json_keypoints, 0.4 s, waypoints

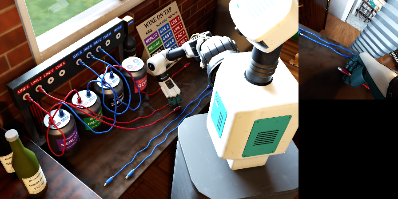R 29 -559 15, -8 -5 -100, -49 87 0, 22, tips 15 28 124, 21 65 125, 4 65 125, -12 66 121, -28 68 110. Base. Camera 357 524 1187, -13 -68 -72, -98 18 1
{"arm": {"points": [38.0, -553.4, 134.4, 38.8, -577.3, 14.9, 18.3, -540.7, 14.8], "thumb": [15.2, 28.3, 124.4], "index": [21.4, 65.1, 125.2], "middle": [4.1, 65.3, 124.7], "ring": [-12.1, 65.6, 121.3], "little": [-27.8, 67.7, 109.5]}, "base": [0.0, 0.0, 0.000]}

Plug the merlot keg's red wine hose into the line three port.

{"arm": {"points": [38.1, -552.8, 130.4, 37.2, -573.7, 11.1, 20.5, -544.0, 10.8], "thumb": [15.2, 33.2, 124.4], "index": [21.4, 61.1, 125.2], "middle": [4.2, 61.8, 125.3], "ring": [-12.1, 61.6, 121.3], "little": [-27.8, 61.7, 109.5]}}
